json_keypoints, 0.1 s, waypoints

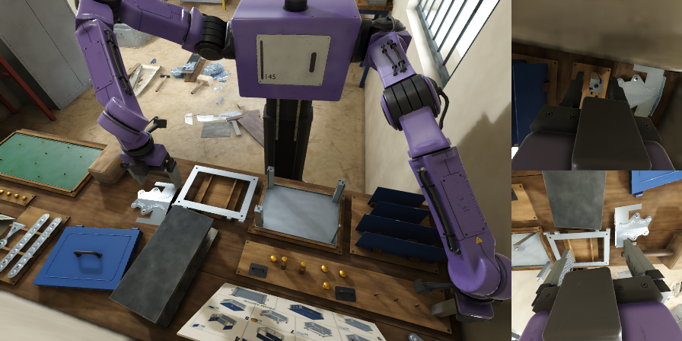R 468 -330 241, 0 0 -100, 0 -100 0, 94. L 648 444 106, 5 37 -93, 99 -13 0, 47. Base. Camera 815 8 765, -61 -12 -78, -14 99 -4
{"right": {"points": [467.7, -330.3, 361.4, 467.6, -273.5, 241.3, 467.7, -387.5, 241.5]}, "left": {"points": [642.5, 400.0, 217.2, 681.1, 439.9, 105.7, 615.1, 448.6, 105.9]}, "base": [0.0, 0.0, 0.000]}

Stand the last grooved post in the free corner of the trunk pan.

{"right": {"points": [468.5, -331.2, 361.6, 467.6, -274.0, 241.7, 467.7, -388.0, 241.6]}, "left": {"points": [642.4, 400.1, 209.1, 661.4, 442.4, 97.6, 635.0, 446.0, 97.6]}, "base": [0.9, 0.0, 0.000]}
